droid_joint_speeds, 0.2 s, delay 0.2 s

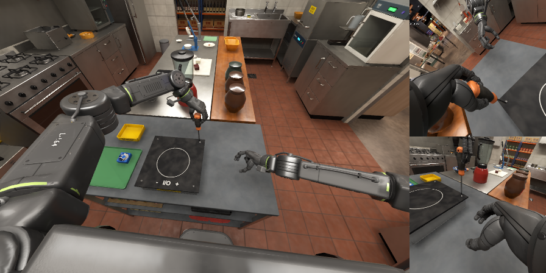R joints 67 63 -105 122 28 -24 87, 419 -116 173, -13 51 -85, 97 25 1, 44, tips 12 11 104, 20 67 105, 5 68 105, -8 34 55, -18 33 50. L joints 84 26 -95 60 124 -67 -73, 588 85 259, 0 2 -100, 14 99 2, 26, tips 13 -18 105, 20 -56 105, 6 -57 105, -9 -36 47, -18 -35 43. Torso joints 917. Base. Head 6 52. Camera 130 8 720, 62 6 -78, 10 -99 0

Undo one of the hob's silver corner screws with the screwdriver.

[0.00, 0.00, 0.00, 0.00, 0.00, 0.00, 0.00, 0.45, 0.000, 0.000, 0.000, 0.000, 0.000, 0.000, 0.000, 0.000, 0.000, 0.000, 0.000, 0.000, 0.000, 0.000, 0.000, 0.01, -0.01, -0.04, -0.02, 0.04, 0.01, -0.02, 0.87, 0.000, 0.000, 0.000, 0.000, 0.000, 0.000, 0.000, 0.000, 0.000, 0.000, 0.000, 0.000, 0.000, 0.000, 0.000, 0.000, 0.000, 0.000, 0.00, 0.00, 0.00]
